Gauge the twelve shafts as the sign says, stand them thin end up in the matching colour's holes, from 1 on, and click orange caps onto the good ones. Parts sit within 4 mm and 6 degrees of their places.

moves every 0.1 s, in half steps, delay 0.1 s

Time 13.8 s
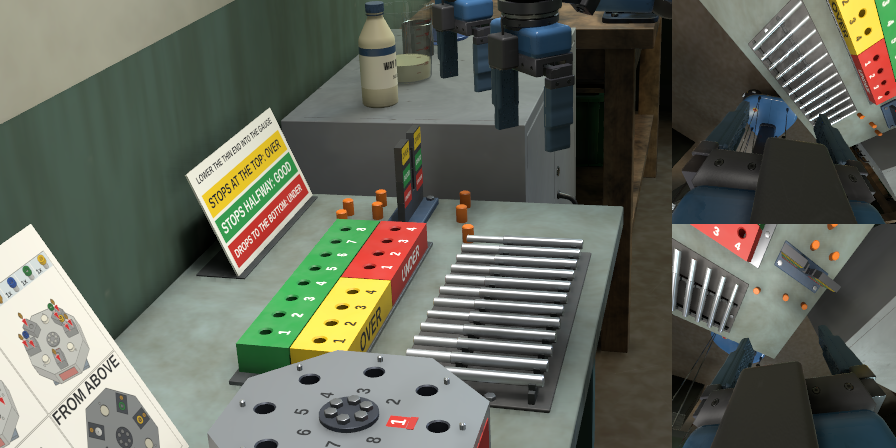C521 R544612668500600500460500592094e619577652 L550599558500600500460500592094e629556551

hold
B501501499
B504502495
B508504490
B511505486
B515507481
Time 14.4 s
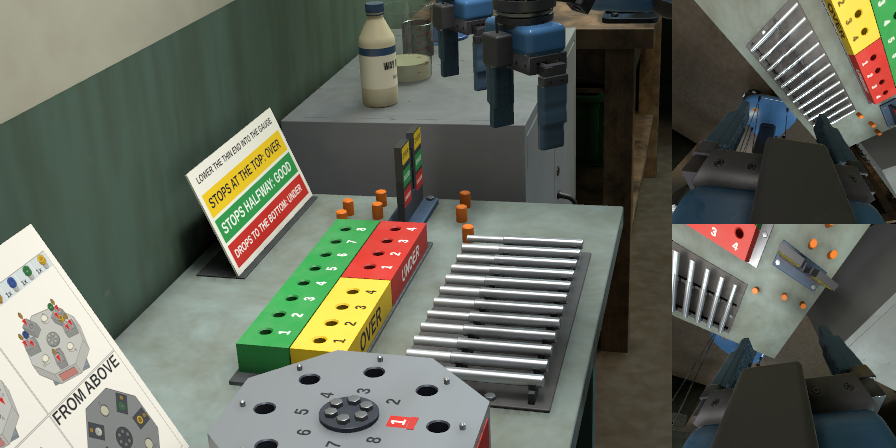C521 R544612670500600500463500593094e618577651 L547599559500600500463500593094e625556551

B519509477
B522511473
B524512469
B527513465
L500500500 B530513463
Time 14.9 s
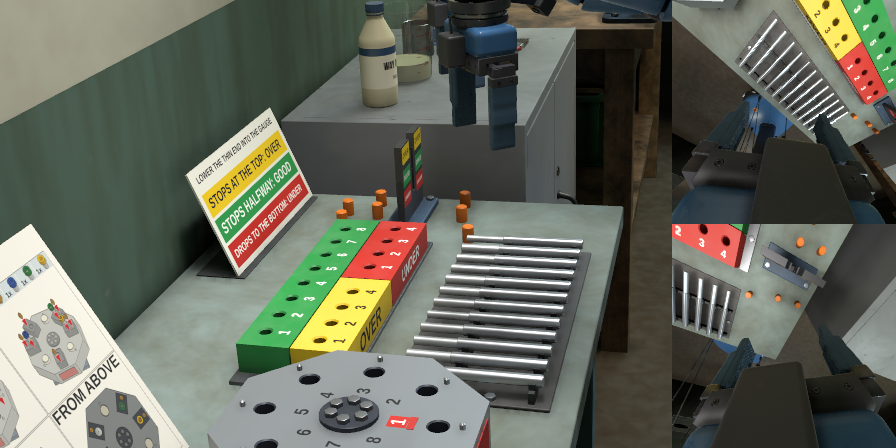C521 R543612675500600500473500596094e615577649 L534599564500600500473500596094e610556548

B532514461
R498500501 B533515459
B534516457
B535516456
B536516455
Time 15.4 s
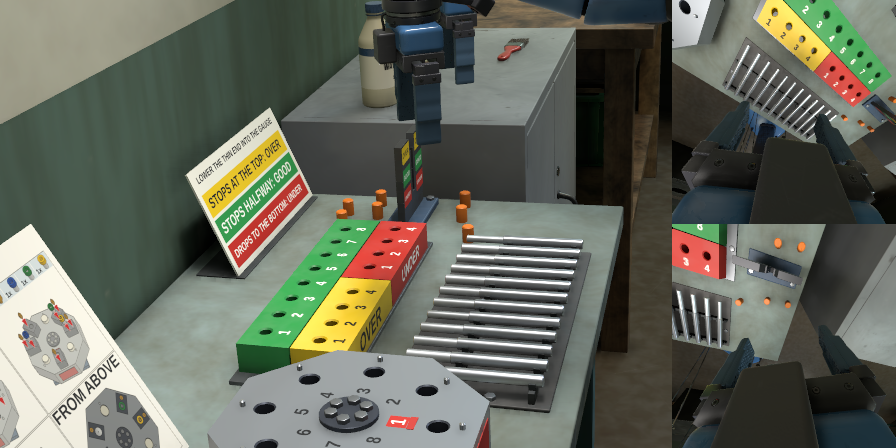C521 R542612683500600500489500599094e608577646 L515599575500600500489500599094e588556547

B535516455
B535516456
B534516458
B533515459
B531514461
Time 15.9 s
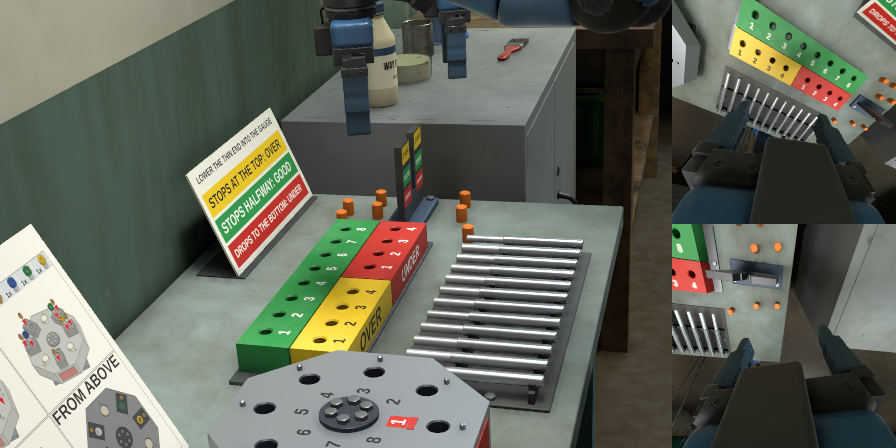C521 R542612692500600500505500600094e602577644 L498599590500600500505500600094e566556549

B529514464
B526513467
B523511469
B520509473
B518508478
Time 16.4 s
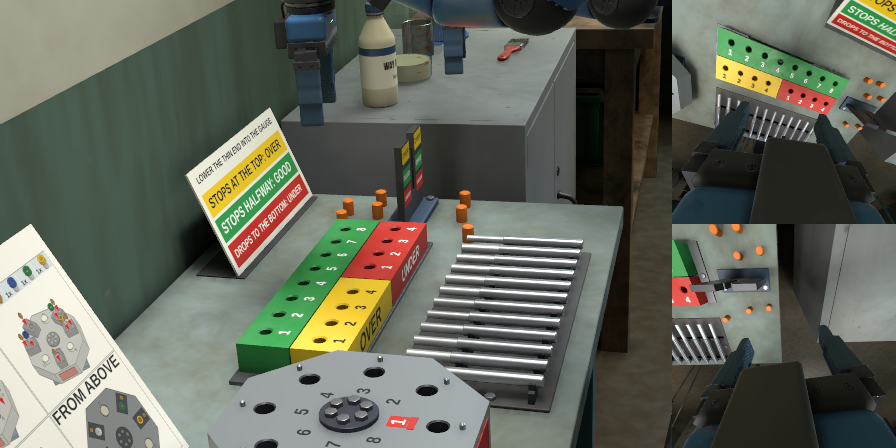C521 R544612698500600500518500598094e597577643 L488600602500600500518500598094e550556554

B514507483
B510506487
B507504491
hold
hold
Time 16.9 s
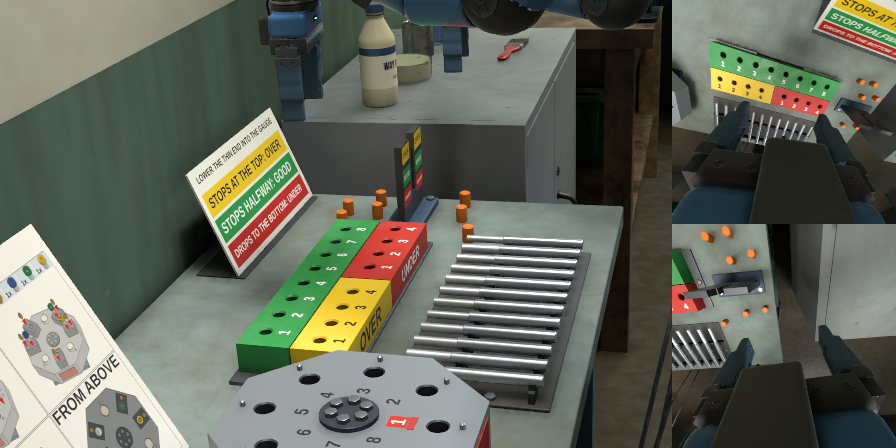C521 R544612700500600500522500598094e595577643 L484600607500600500522500598094e544556556

hold
hold
hold
hold
hold
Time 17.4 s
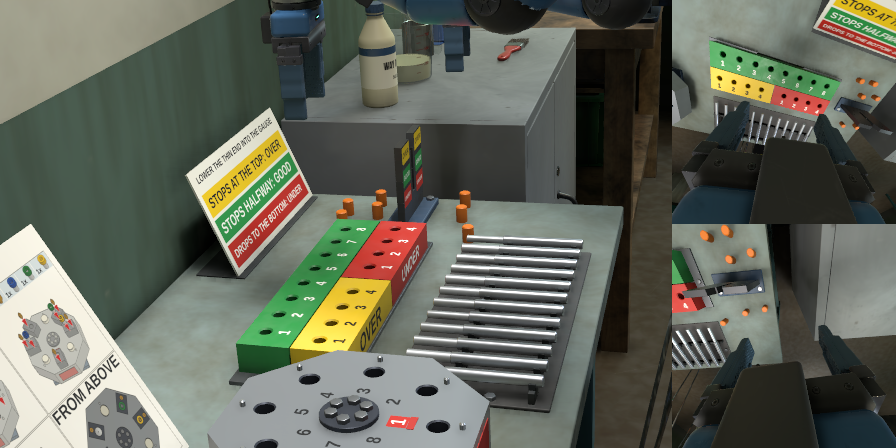C521 R545612700500600500522500598094e595577643 L484599607500600500522500598094e544556556

hold
hold
hold
R502502499 L502502499
R500512500e500512500 L500512500e500512500
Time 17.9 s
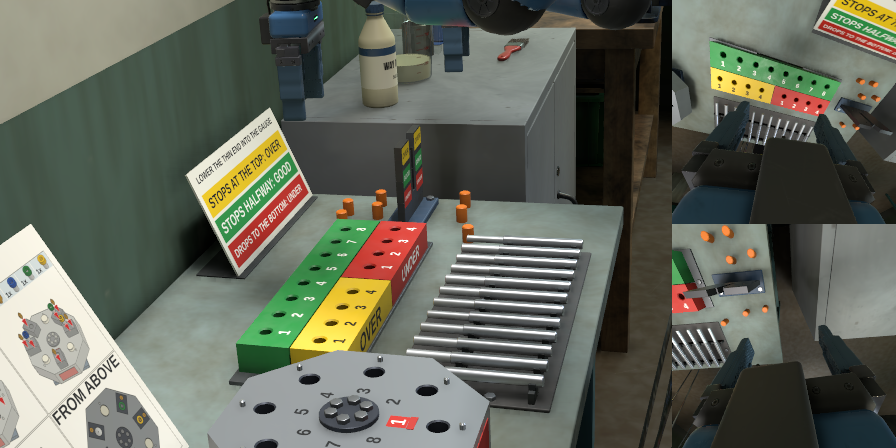C521 R545612700500600500522500598094e595577643 L484600607500600500522500598094e544556556

R500524500e500526500 L500524500e500524500
R500524500e500528500 L500524500e500528500
R500514500e500516500 L500514500e500516500
hold
hold
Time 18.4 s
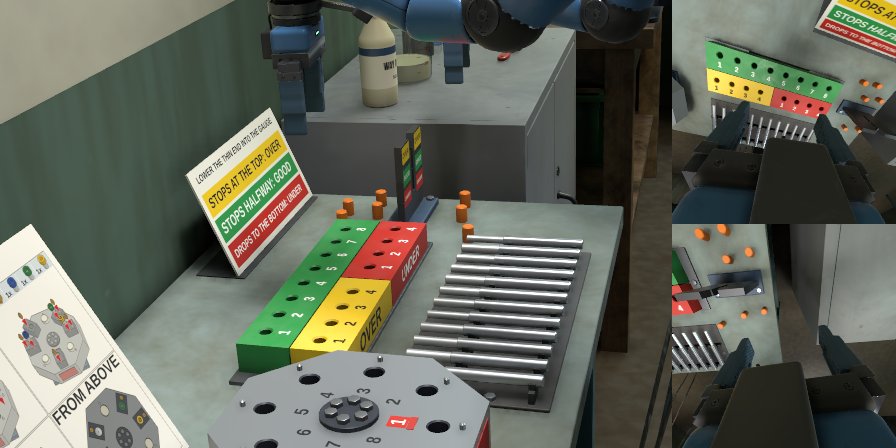C521 R545617700500600500522500598094e595582643 L484604607500600500522500598094e544561556

hold
hold
R503506489 L500504487501502502500
R506514473500502500460 L499510471501504504460
R512524447500502500460 L499520446503508509460
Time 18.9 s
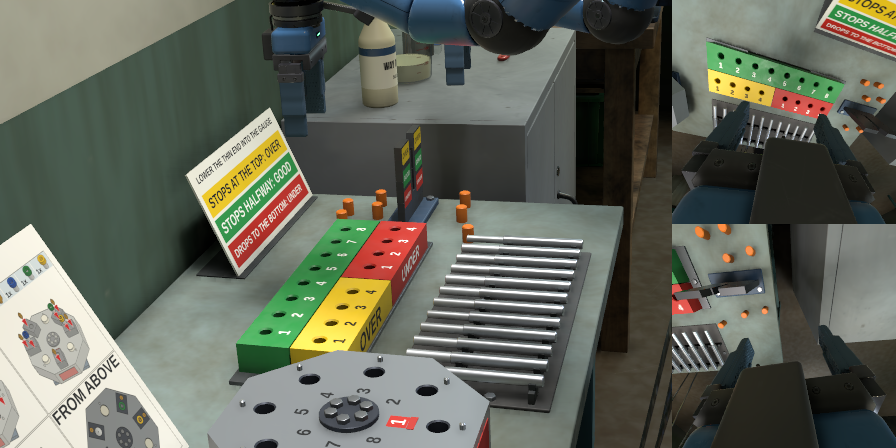C521 R546619696500600500523500597094e597583641 L484606603498600501524500597094e545563554

R518534428500502500460 L499528422504512513460
R522540415500504500460 L499534410505514515460
R523544410500504500460 L500534405505514515460
R523546410500504500472 L500536405505516515466
R521546411 L499536408505516515500
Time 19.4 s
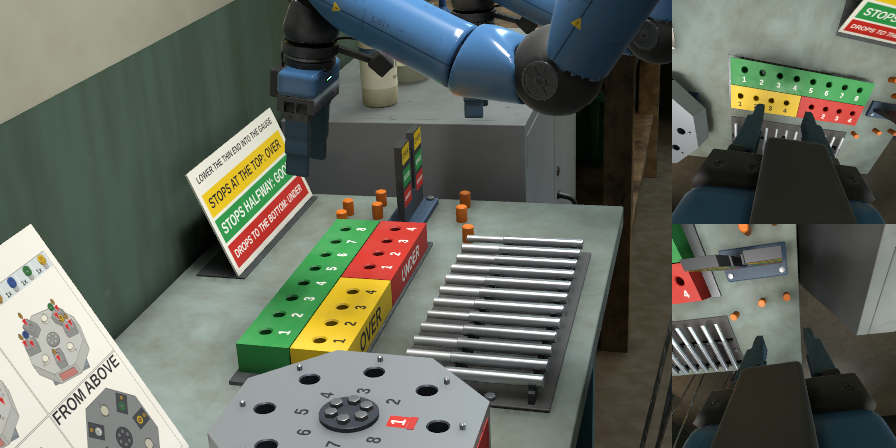C521 R551629675500600500525500597054e610587624 L484614580485599507536499593053e558577536

R521546413498504501500 L499534414504514513500
R521544413 L497530423504512513500
R523544410500504500500 L500522443503508509500
R523544410 L501512466502506506500
R521546413498504501500 L499506485
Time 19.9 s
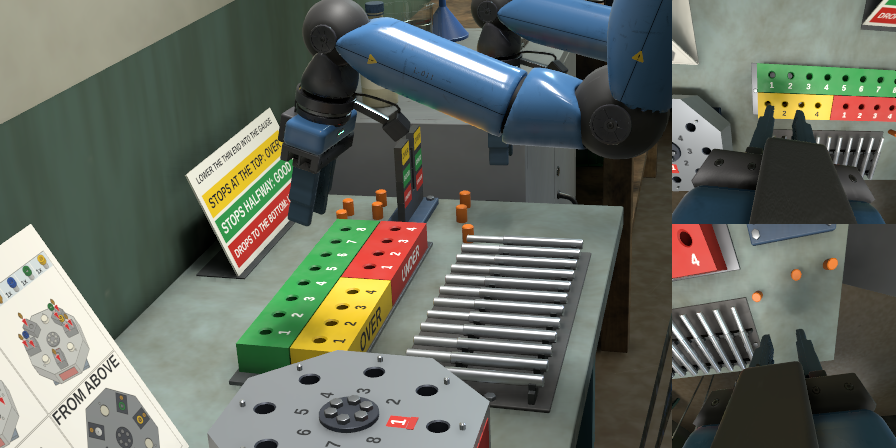C521 R557642650500600501529499596035e627587613 L484621563477596513545499589028e568584524

R521546413498504501500 L499502496
R521544417
R519540424498502501500
R513530443
R509518463498502501500
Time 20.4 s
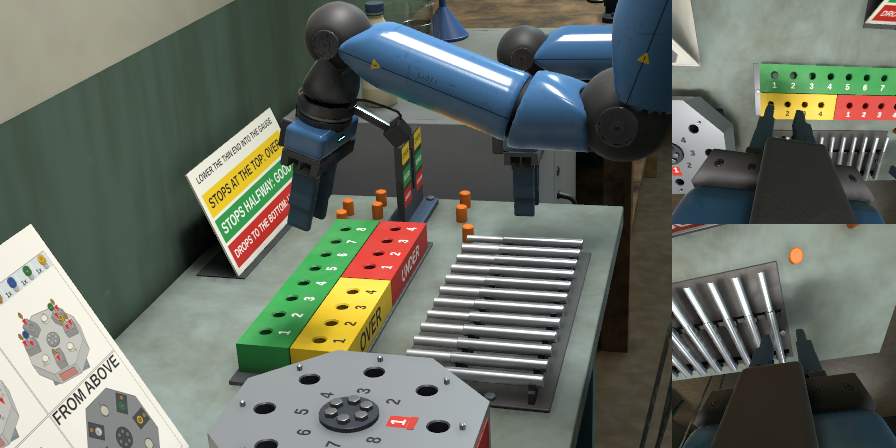C521 R562653629500600500531500595035e639585614 L483621562476596512546500589028e569584524

R502508482
hold
R500500500500500500500
hold
hold
R500504500500500500491
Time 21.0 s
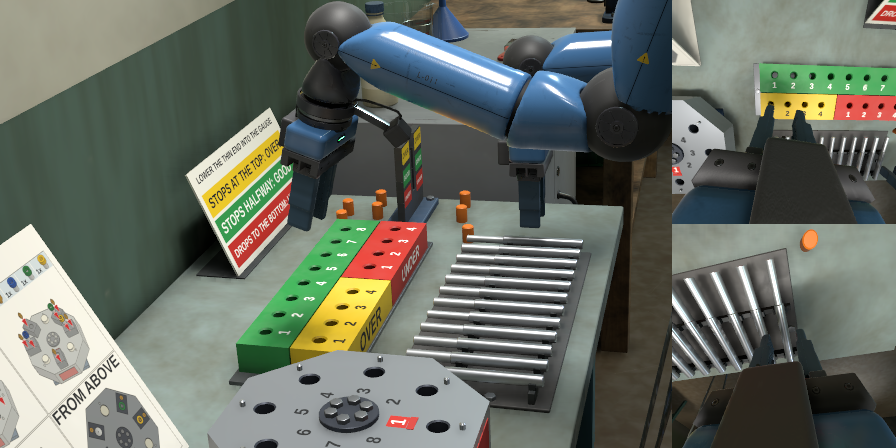C521 R562654627500600500532500595035e640584615 L483621562476596512546500589028e569584524

R500512500
R498524501
R498532501
R500536500
R500536500
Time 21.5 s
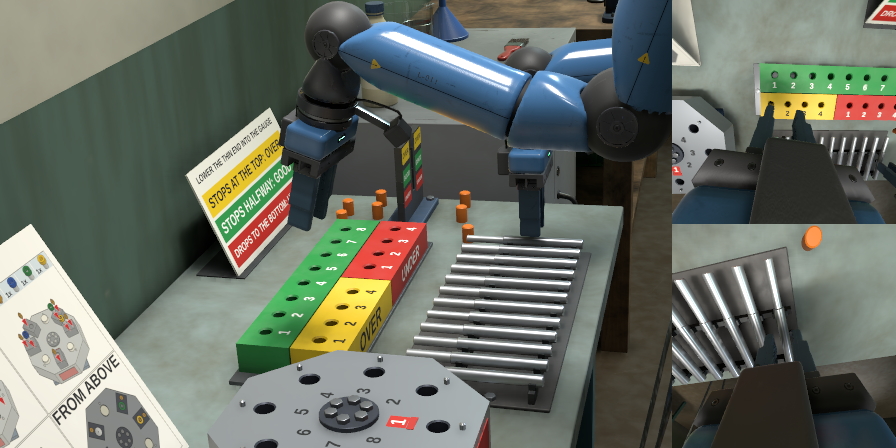C521 R562660627500600500532500595026e639585615 L483621562476596512546500589028e569584524

R500528500
R500516500
hold
hold
R500500500500500500475
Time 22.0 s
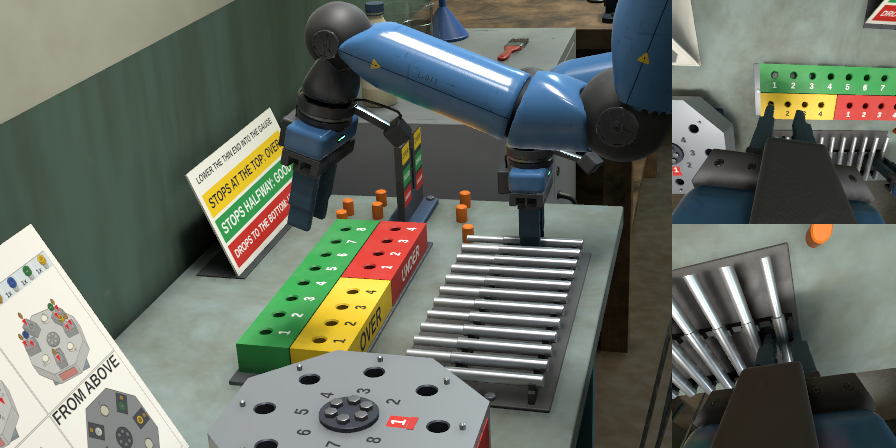C521 R562665627500600500532500595026e638585615 L483621562476596512546500589028e569584524

hold
hold
hold
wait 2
R500498500
R500490500
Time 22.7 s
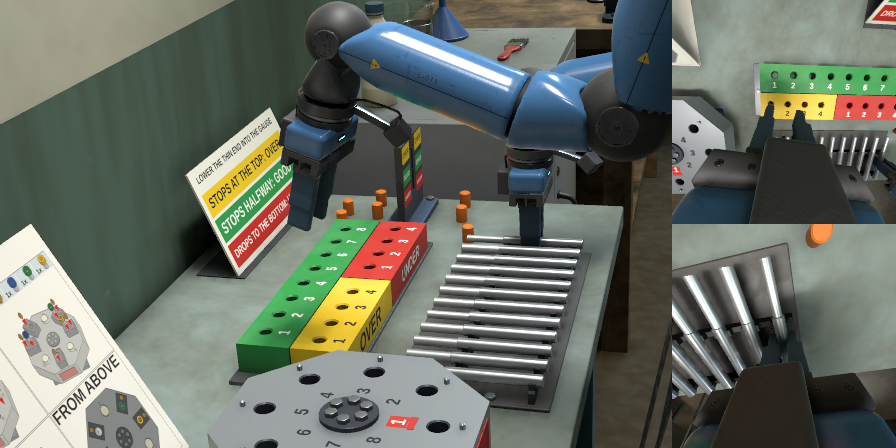C521 R562665628500600500532500595014e638585615 L483621562476596512546500589028e569584524

R500480500
R496462508
R490446520
R479438539
R470438554
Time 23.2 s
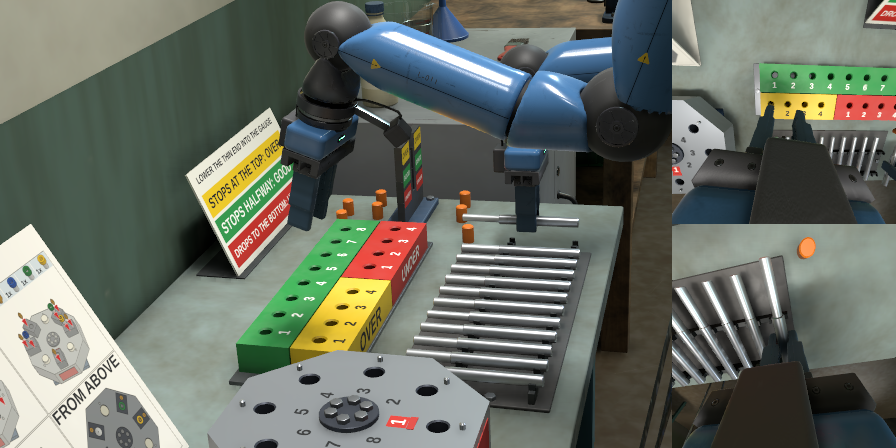C521 R560654632500600500532500595014e637585614 L483621562476596512546500589028e569584524

R464436563
R463436565
R463436567
R464440569
R462450570
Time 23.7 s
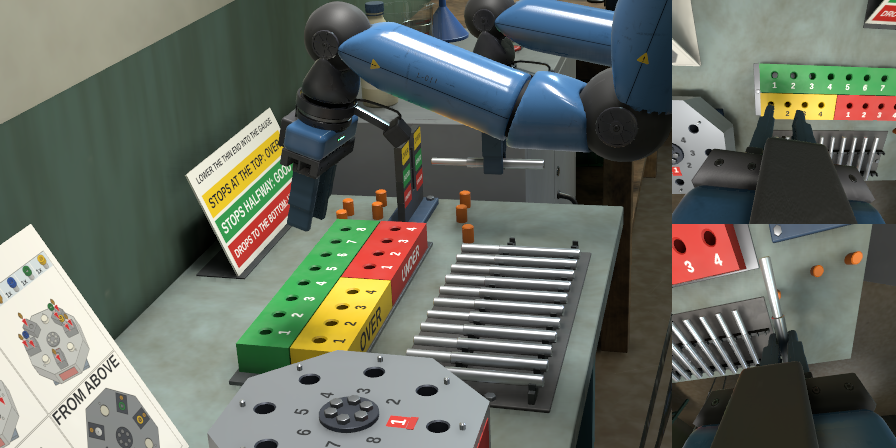C521 R550637650500600499532500595014e622587616 L483621562476596512546500589028e569584524

R459462573
R459476573
R462490568
R470498550
R483500531
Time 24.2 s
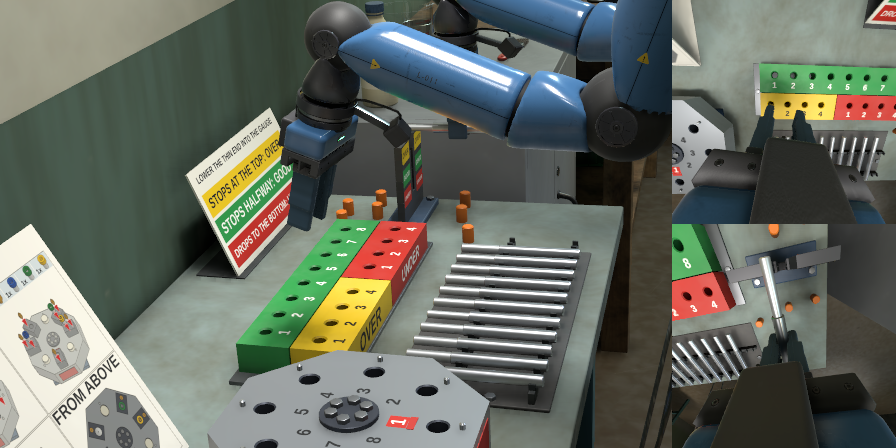C521 R539632668501600499532500595014e606587626 L483622562476596512546500589028e569584524

R492500513
hold
R502498499
hold
hold
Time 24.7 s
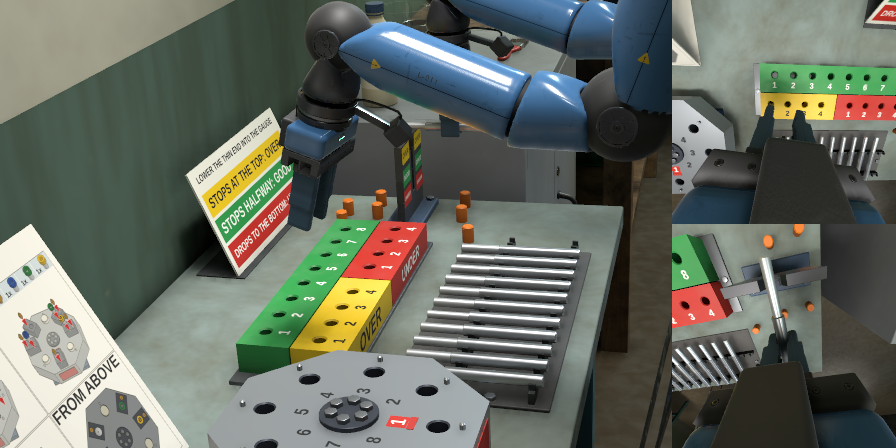C521 R539632670500600500532500595014e604586627 L483621562476596512546500589028e569584524

hold
R500504500
R500512500
R502524499
R502534499
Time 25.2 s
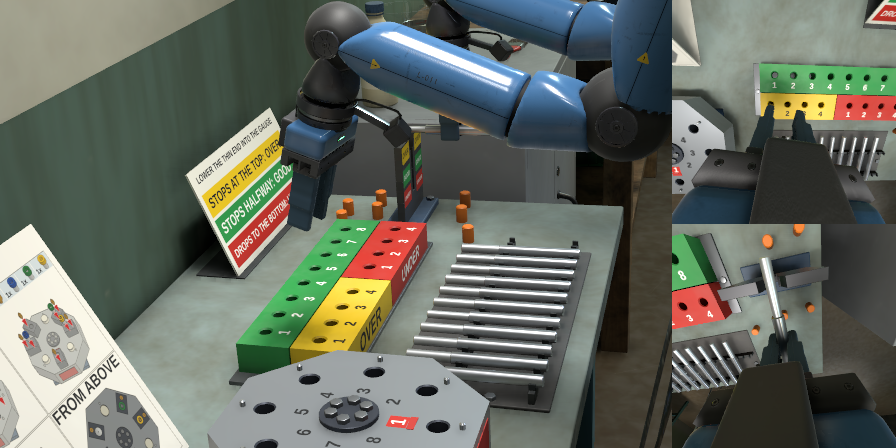C521 R539637670500600500532500595014e605586627 L483621562476596512546500589028e569584524

R502534499501500502500
R500532500
R500532500
R500534500
R500536500
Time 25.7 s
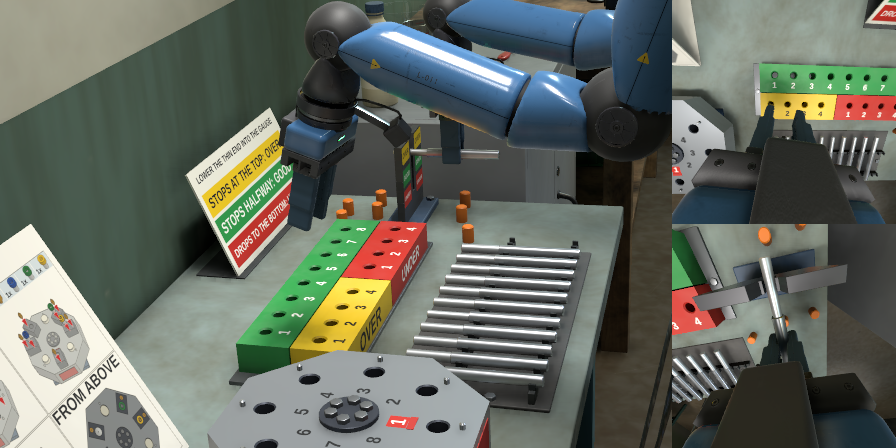C521 R539646670500600500532500595014e605587626 L483621562476596512546500589028e569584524

R500536500
R500536500
R502536499
R502534499
R500528500
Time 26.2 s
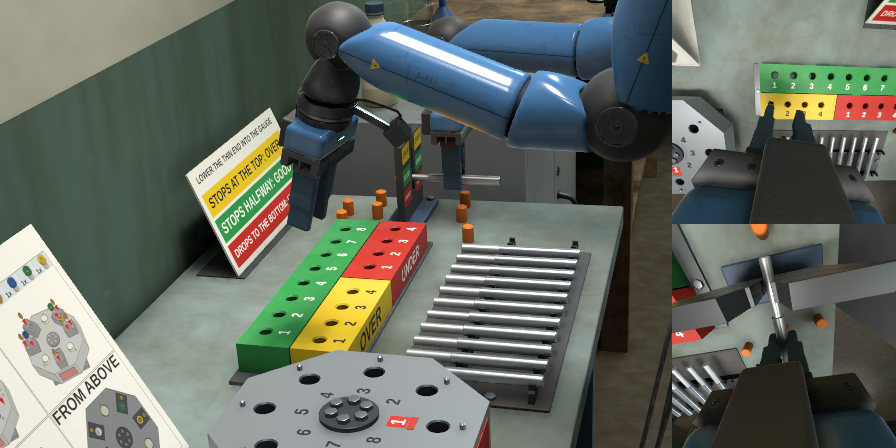C521 R539656670500600500532500595014e605587626 L483621562476596512546500589028e569584524

R500516500
R500508500
hold
hold
hold
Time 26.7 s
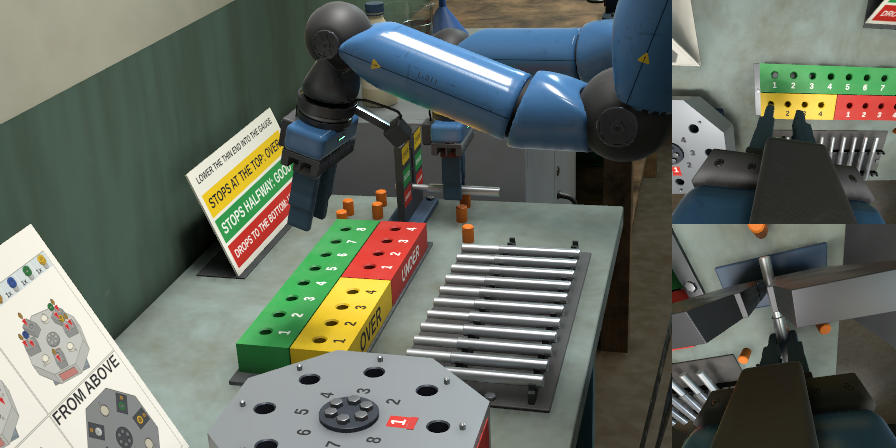C521 R538659670499600500532500595014e605587627 L483621562476596512546500589028e569584524

R502490499 L506498511501502496500
R501474497 L515496525505504490500
R500450500 L526492546511506484500
R500430500 L538488563515508476500
R500420500 L544484574516510472500
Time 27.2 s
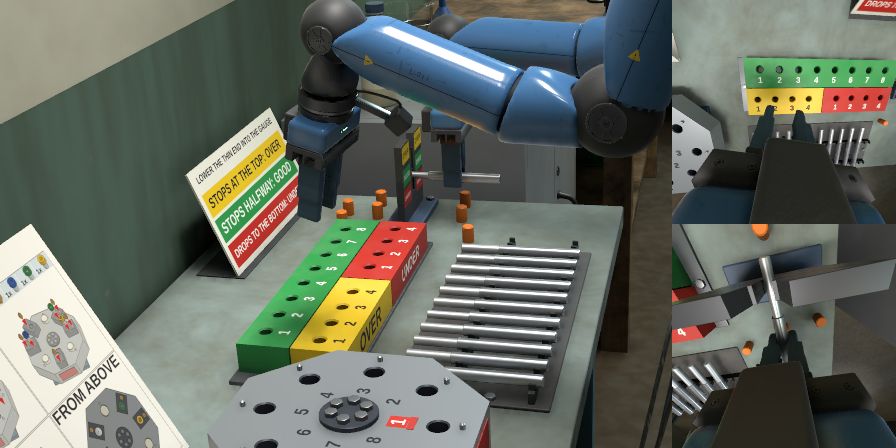C521 R539649670499600500532500595014e606587626 L489620572489597520549488586028e565582527

R501420496 L545484578518510471500
R501434485499496504500 L547484577520510470500
R501450472499492509500 L547484577519512468500
R504468454499486515500 L546482575517512469500
R504480444499480523500 L546480575517512469500
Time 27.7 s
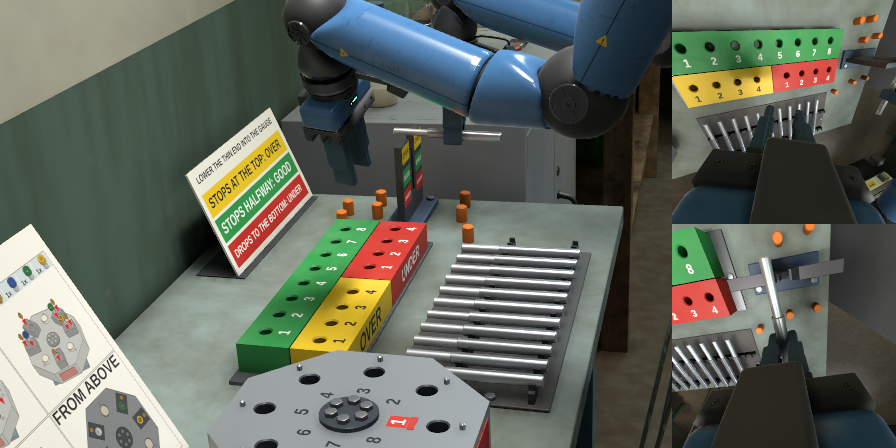C521 R539633664493600500526502597014e610587623 L501616593519592535550460577028e558578533

R504488437501478527500 L546480575520510470500
R502488438499476528500 L546480573520510470500
R501490439499476528500 L537484561515508476500
R494494439499476528500 L526488546511506482500
R488498439499476528500 L515494527507504489500
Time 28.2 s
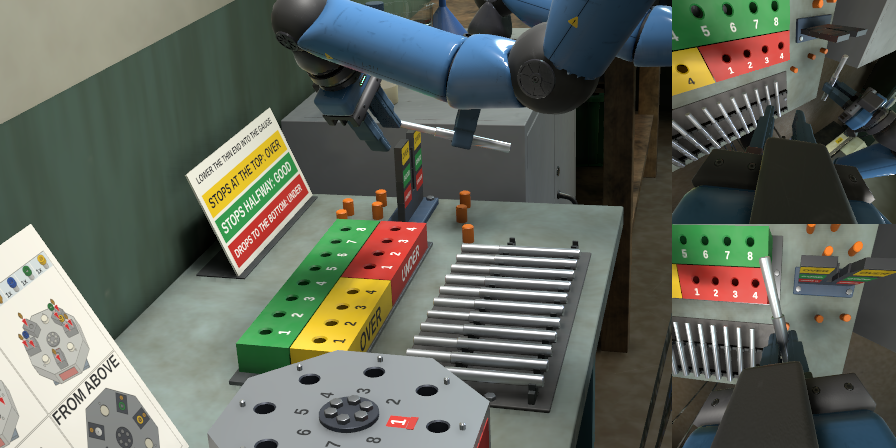C521 R539631647468595495503506600014e628587613 L512611611544578545543438566028e553574540

R484498440499476528500 L506496511
R480500439499476530500 L503498501502500499500
R477502438499478530500
R477502438499478528500 L499500498
R478502440499476528500
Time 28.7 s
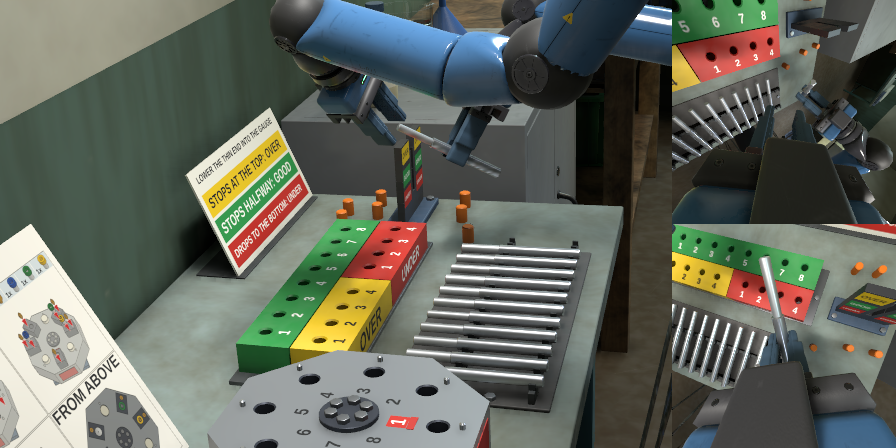C521 R533631630446583485479504598014e639584610 L513611612545576546543436564028e552573541

R478502442499476528500
R480502448498478526500
R487502460498484520500
R492500477499490511500
R496500489499496504500
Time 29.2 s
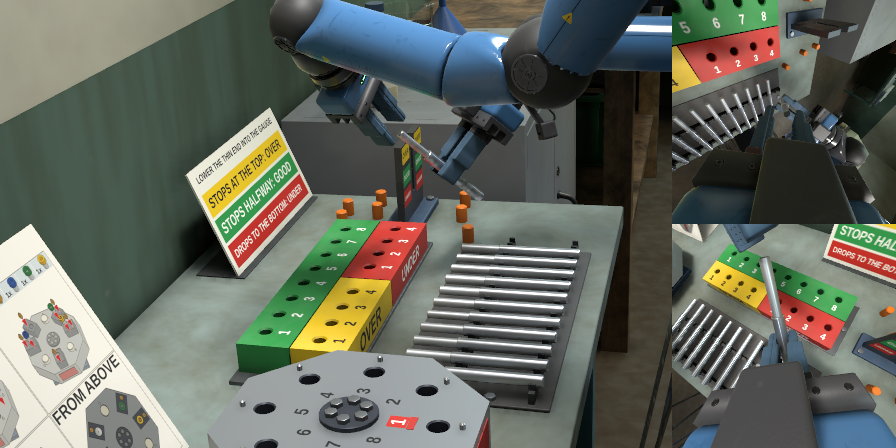C521 R529632618434571474462499593014e644583611 L513611612545576546543436564028e552573541

hold
hold
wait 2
L504504501
L509508503
L517516507
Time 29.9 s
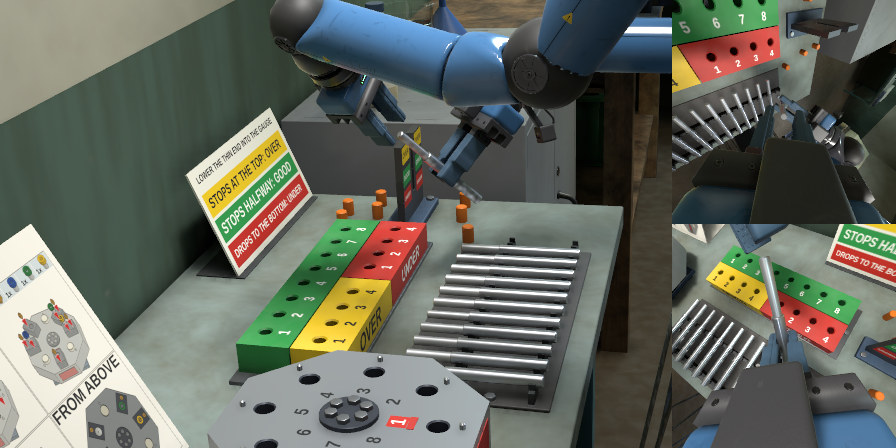C521 R529632618434570474462499593014e644583611 L513612612545576546543436564028e553574541

L522522509
L525526511
L525526511498502501500
L520520508
L510510505
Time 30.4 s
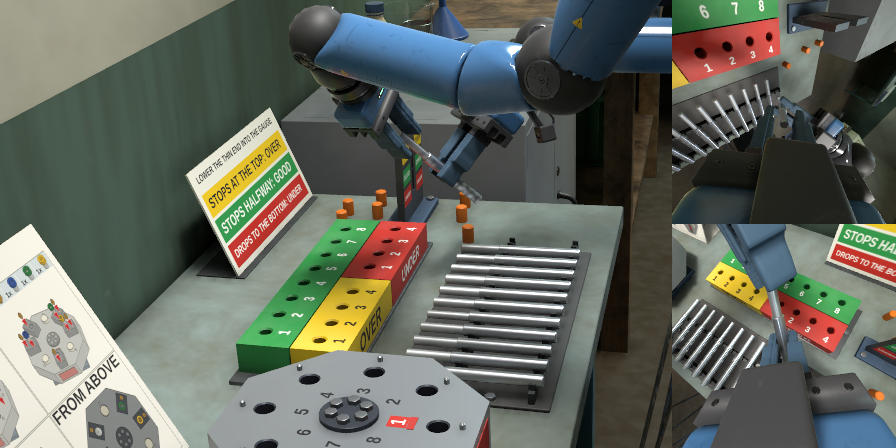C521 R529632618434570474462499593014e644583611 L519618615546577545543437564028e557575541

L505504503
hold
hold
L500498500500500500480
hold
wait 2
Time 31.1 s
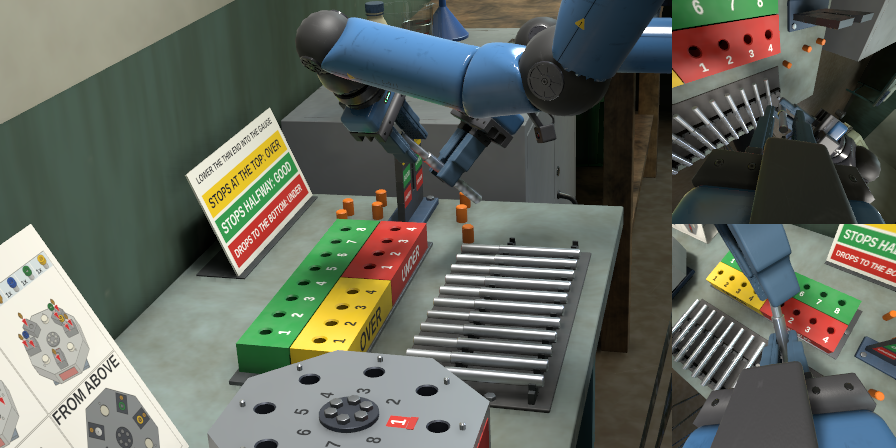C521 R529632618434570474462499593014e644583611 L520619616546577545543437564028e557576541

hold
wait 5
L502500499500500500497
hold
R500500500500498500520
hold
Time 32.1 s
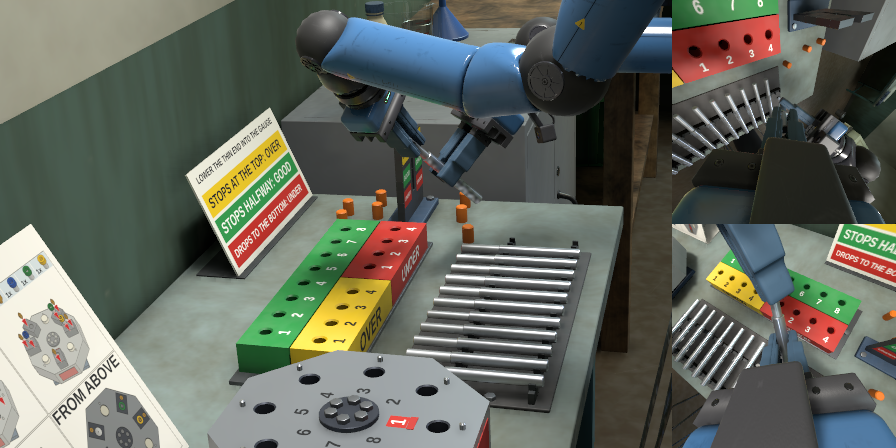C521 R529632618434570474462499593014e644583611 L520619615546577545543437564010e557576541

hold
hold
hold
hold
R502500499500502500500
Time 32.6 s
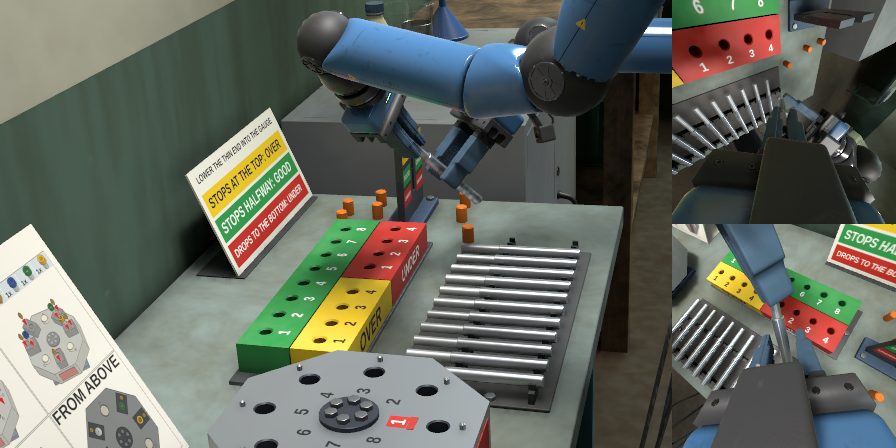C521 R529632618434570473462499592034e643583611 L520619615545577545543437565010e557576541

R506502498501504497500 L495496497499500504500
R513508500501506491500 L487494494497500509500
R522516501499514484500 L480494490492498520500
R530522501501520477500 L473494488488498527500
R534524501502522474500 L468494487487500530500
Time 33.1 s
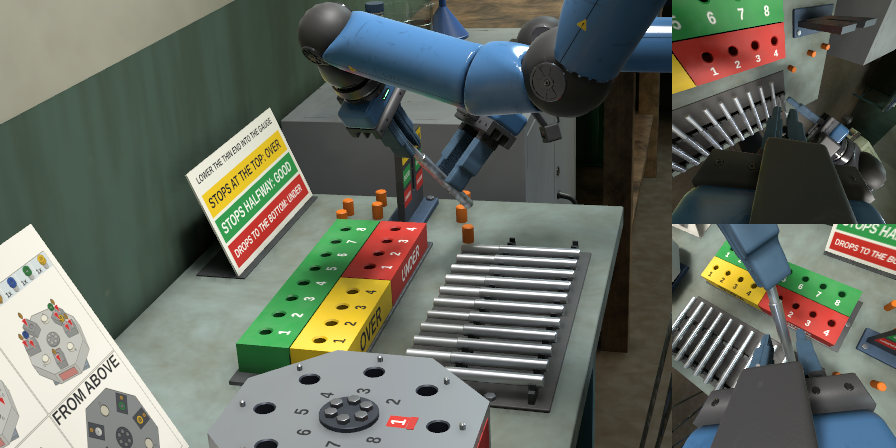C521 R532635618439576479469502595034e646583612 L517618614536584541550446568010e559576541

R537526502501524472500 L468492486487500532500
R537528502501524472500 L468494486486500534500
R538528500499524473500 L470496485486498532500
R538526500499524471500 L470498485486498532500
R537526502501522470500 L472500486486500532500
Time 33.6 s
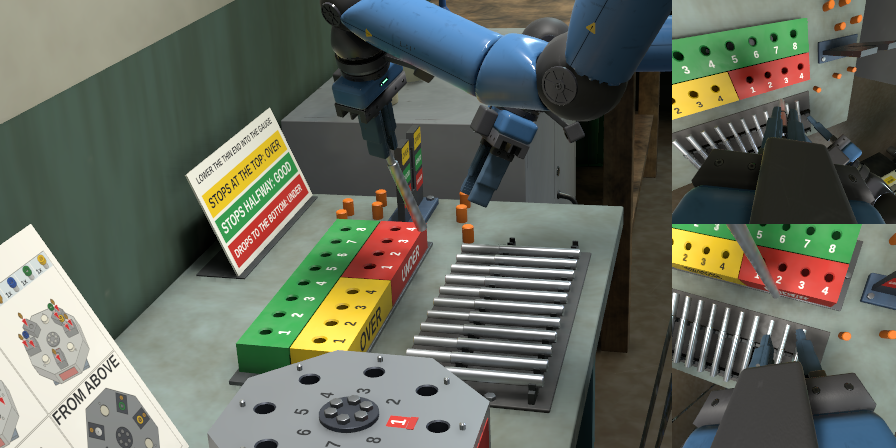C521 R542642618457590491493507600034e646583616 L508617610507595529562473574010e563578541

R537526502501522472500 L473504488487500532500
R538526500501524472500 L475506489489498529500
R538526500501524470500 L482504489491498522500
R536526501501524470500 L487500494494500515500
R536526501499522473500
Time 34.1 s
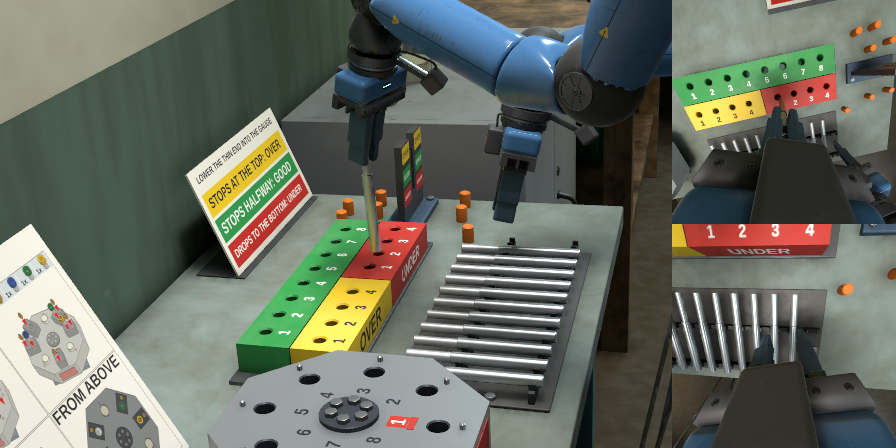C521 R552649619482598498517505598034e642584618 L501619607482597518565498576010e567579540

R534522501500520475500 L499500498499500503500
R525516500500516481500
R515510499501510489500
R508504499
R504502499499500498500
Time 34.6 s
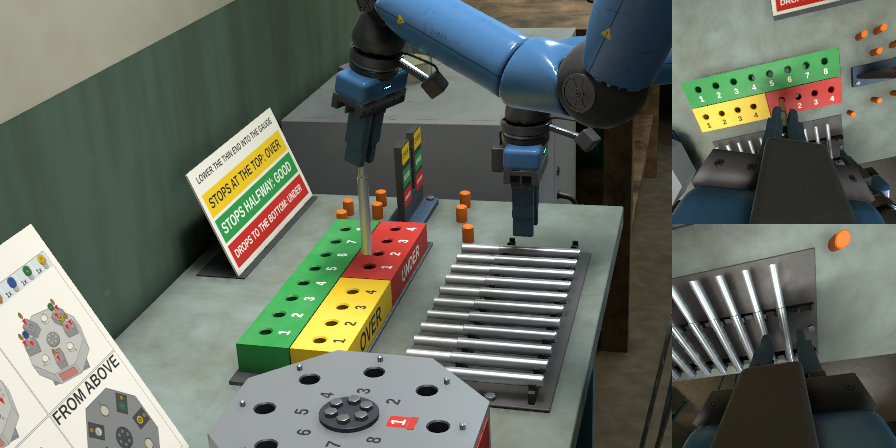C521 R559654619499600500532500595034e639585619 L501619607480596517566500576010e567580540

hold
hold
hold
R500504500500500500491
R500512500
R502522499
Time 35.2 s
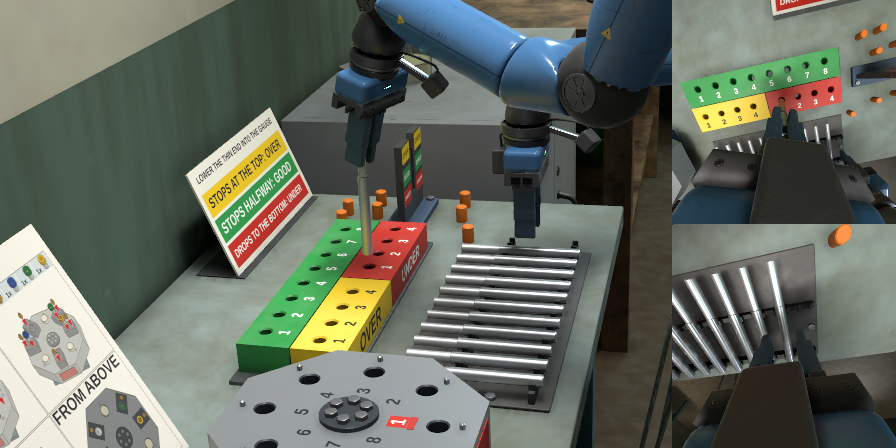C521 R559656619500600500531500595034e638585619 L501619607480596517566500576010e567580540

R502532499
R502538499
R502536499
R502526499
R500514500
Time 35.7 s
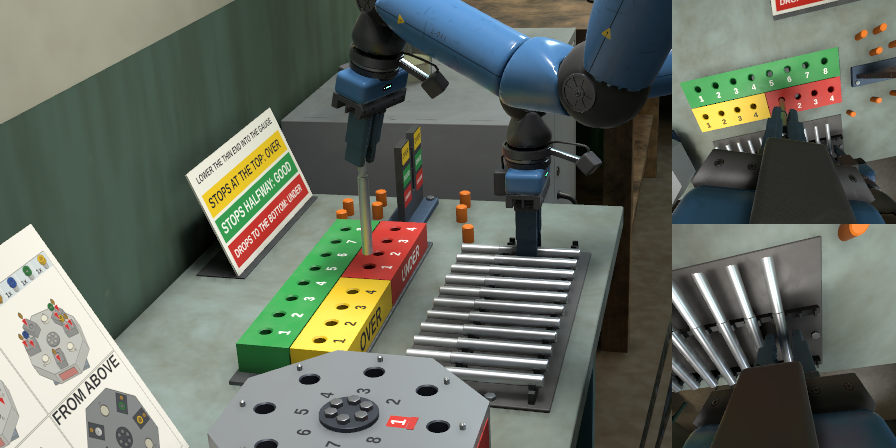C521 R559664619500600500531500595025e637585619 L501619607480596517566500576010e567580540

R500506500
hold
hold
R500498500500500500475
hold
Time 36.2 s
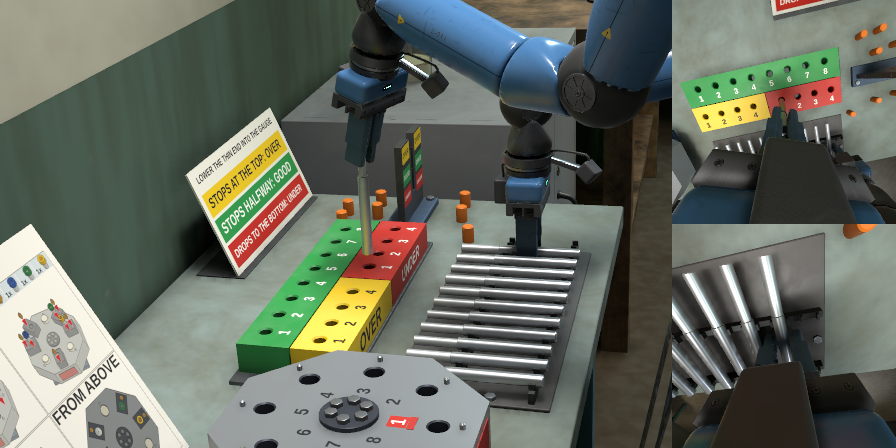C521 R559665619500600500531500595022e637585619 L501619607480596517566500576010e567580540

hold
hold
hold
R501490497
R500478500
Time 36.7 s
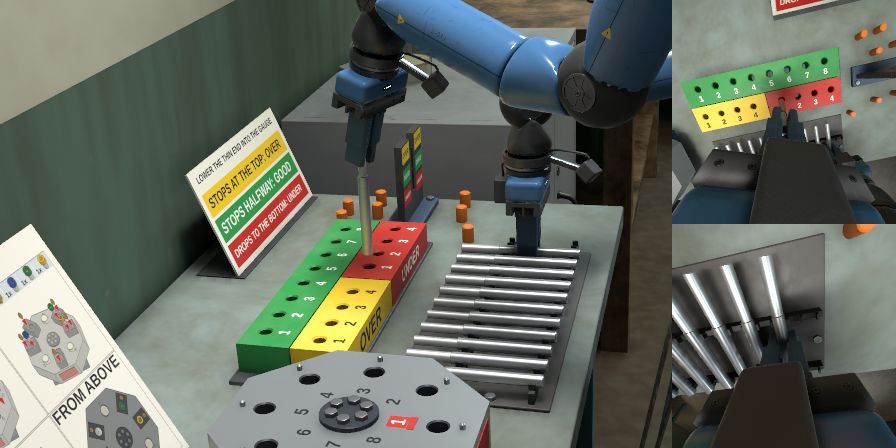C521 R560664619500600500531500595014e637585619 L501619607480596517566500576010e567580540

R496460514
R491444528
R483438550
R475438570502500499500
R472438579
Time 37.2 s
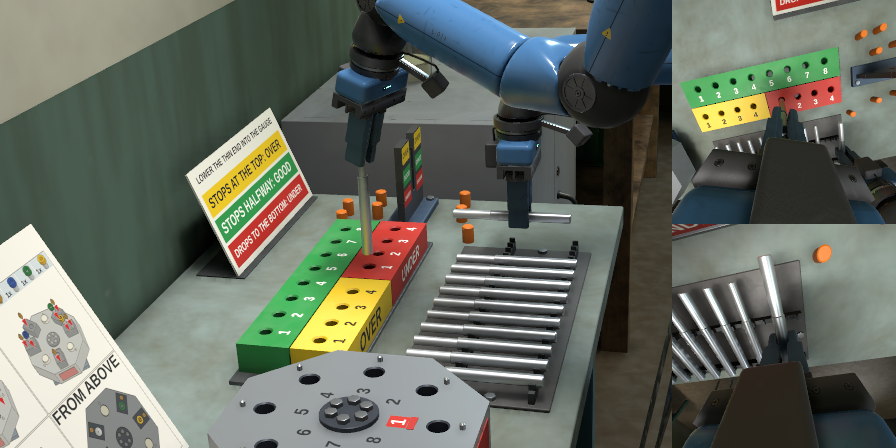C521 R556651629500600500531501595014e634586616 L501619607480596517566500576010e567580540

R470440582
R471440584
R471440584
R469446584
R467458583
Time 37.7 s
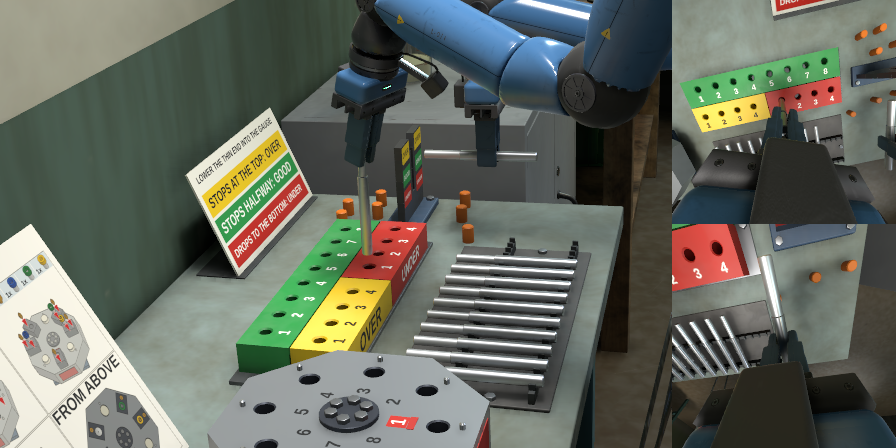C521 R548635652500600500531500595014e619588617 L501619607480596517566500576010e567580540

R462476582
R460490577
R468496557
R480500536 L500498500
R491500516
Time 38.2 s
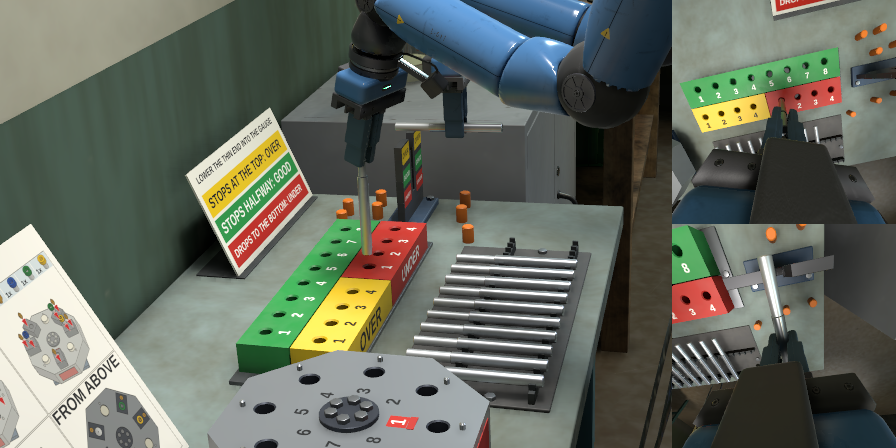C521 R539632669500600500531500595014e605587626 L500619607480596517566500576010e567580540

R497498503
hold
R502498499
hold
hold
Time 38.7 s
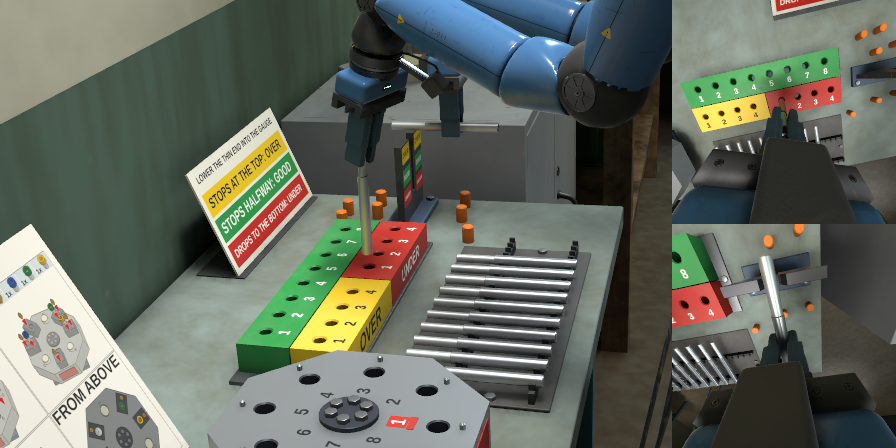C521 R539633670500600500531500595014e605587627 L501619607480596517566500576010e567580540

hold
hold
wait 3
R502496499
hold
hold
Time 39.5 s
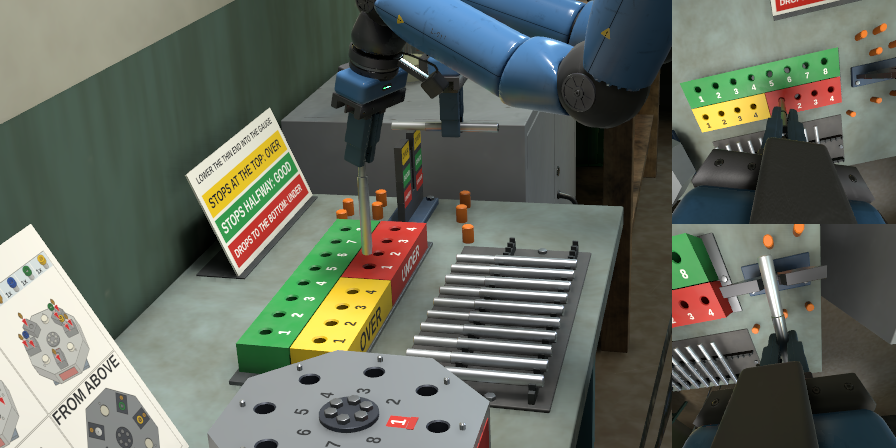C521 R539632670500600500531500595014e605587626 L501619607480596517566500576010e567580540

hold
R499504498 L502502499
R499512498 L502508499
R502522499 L500516500499500498500
R502530499 L500520500
R502530499 L500522500
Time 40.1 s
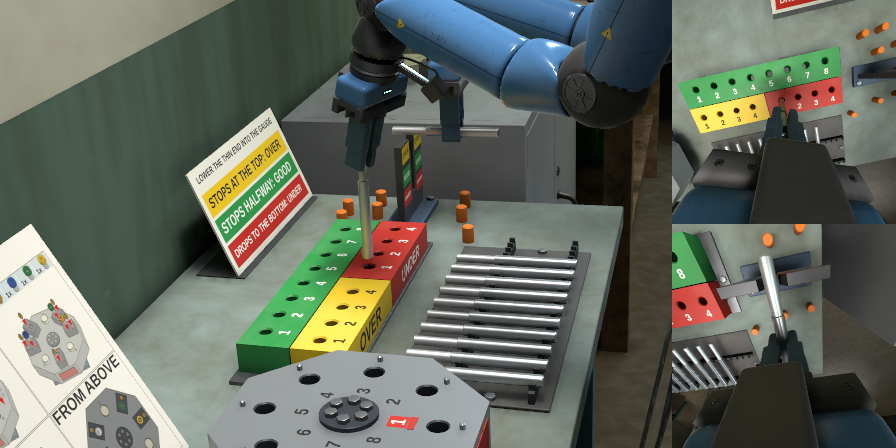C521 R539636670500600500531500595014e605587626 L501622607481597517566500576010e567580540

R500524500 L500522500
R500516500 L502526499
R502508499 L502530499
R502502499 L502532499
L500530500
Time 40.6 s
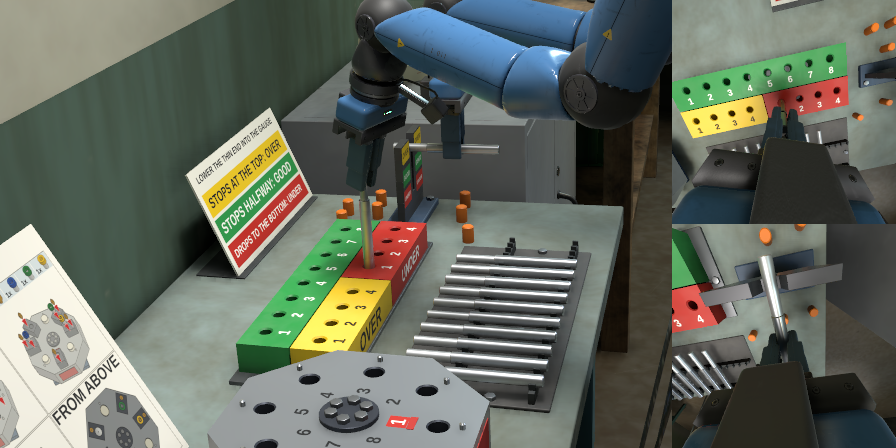C521 R539642670499600500531500595014e606587626 L501630607481597517566500576010e568580540

L500522500
L502512499
L502504499
hold
hold
